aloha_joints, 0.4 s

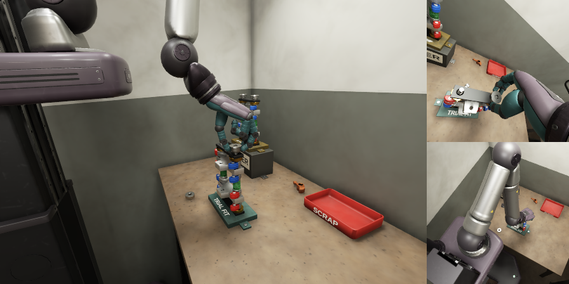R joints 5 51 -17 139 -13 -47 19, 373 -102 212, 0 1 -100, 95 -31 0, 24, tips 16 27 124, 24 66 125, 6 66 125, -10 43 56, -22 42 51. Torso joints 902. Base. Camera 165 -512 372, 33 89 -30, 93 -36 -6
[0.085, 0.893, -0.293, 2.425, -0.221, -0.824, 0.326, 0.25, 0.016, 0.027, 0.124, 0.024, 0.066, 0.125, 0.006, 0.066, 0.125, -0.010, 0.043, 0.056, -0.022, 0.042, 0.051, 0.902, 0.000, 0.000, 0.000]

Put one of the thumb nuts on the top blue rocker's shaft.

[0.148, 0.889, -0.310, 2.409, -0.431, -0.848, 0.281, 0.26, 0.016, 0.025, 0.124, 0.024, 0.068, 0.125, 0.007, 0.068, 0.125, -0.010, 0.043, 0.056, -0.021, 0.041, 0.051, 0.902, 0.000, 0.000, 0.000]
